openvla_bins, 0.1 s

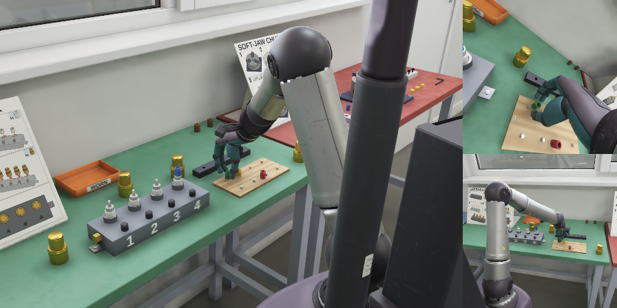R -10 45 1289, -2 90 44, -60 -37 71, 26, tips 15 26 125, 24 68 126, 7 68 126, -10 40 66, -21 39 59. Base. Camera 644, 2 -90 -44

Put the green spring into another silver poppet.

128 128 128 128 128 128 38 128 131 128 128 126 128 128 126 128 128 128 128 128 128 128 128 128 128
